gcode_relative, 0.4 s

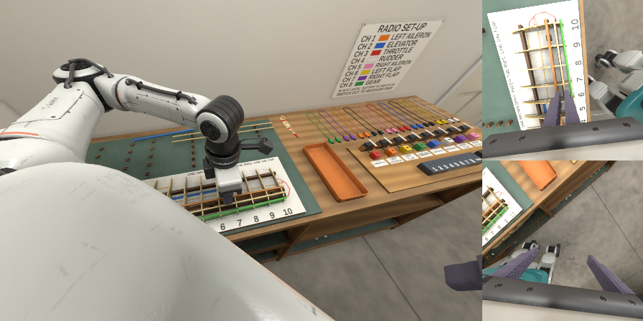R 296 -225 269, 0 0 -100, 0 -100 0, 128. L 297 201 89, -2 2 -100, -67 -74 0, 10. Base. Head 34 49. Camera 134 44 500, 55 37 -75, 56 -83 0

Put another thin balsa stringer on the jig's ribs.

T2 G91 G1 X71.2 Y42.7 Z4.3 A0.6 B-0.9 C-0.2 S25.6
